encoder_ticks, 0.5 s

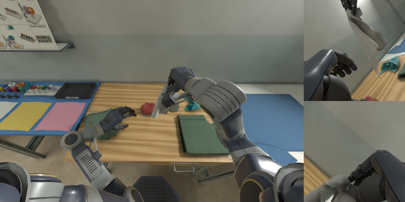R joints 23 56 -45 133 20 -103 36, 456 -81 524, 49 12 -86, 84 22 50, 0, tips 22 36 125, 21 55 127, 5 46 125, -13 46 122, -28 49 110. L joints -84 23 124 120 65 -100 -75, 397 111 346, 45 -55 -70, -45 54 -71, 60, tips 15 -9 124, 21 -84 125, 4 -84 125, -13 -85 122, -28 -87 109. Torso joints 623. Base. Head 0 49. Camera 111 0 822, 66 0 -75, 0 -100 0
2313,2682,1539,3560,2278,879,2456,0,22,36,125,21,55,127,5,46,125,-13,46,122,-28,49,110,1087,2307,3462,3413,2792,913,1192,60,15,-9,124,21,-84,125,4,-84,125,-13,-85,122,-28,-87,109,623,0,0,2048,2049,2603

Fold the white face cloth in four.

2323,2664,1524,3564,2266,894,2453,0,20,72,106,19,29,115,5,37,120,-13,46,122,-28,49,110,1080,2315,3479,3403,2790,910,1172,60,15,-10,124,21,-84,125,4,-84,125,-13,-85,122,-27,-86,110,648,0,0,2048,2048,2603
